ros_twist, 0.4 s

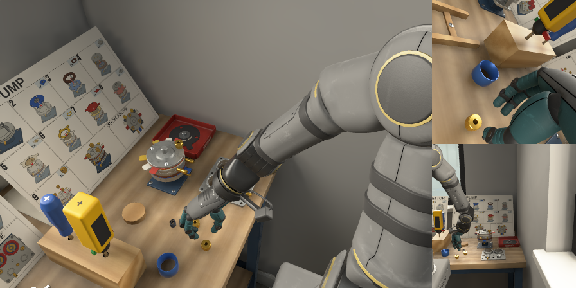R 334 -104 58, 0 -1 -100, 84 55 -1, 25, tips 12 21 104, 20 58 105, 5 58 105. Base. Camera 143 204 638, 33 -64 -69, -90 -43 -3

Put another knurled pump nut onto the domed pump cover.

twist: {linear: {x: -0.001, y: 0.002, z: -0.004}, angular: {x: -0.01, y: -0.01, z: 0.03}}
gripper: {position: 0.025}
thumb: {thumb_x: 0.000, thumb_y: 0.000, thumb_z: 0.000}
index: {index_x: 0.000, index_y: 0.000, index_z: 0.000}
middle: {middle_x: 0.000, middle_y: 0.000, middle_z: 0.000}
cmd_vel: {linear: {x: 0.000, y: 0.000}, angular: {z: 0.000}}
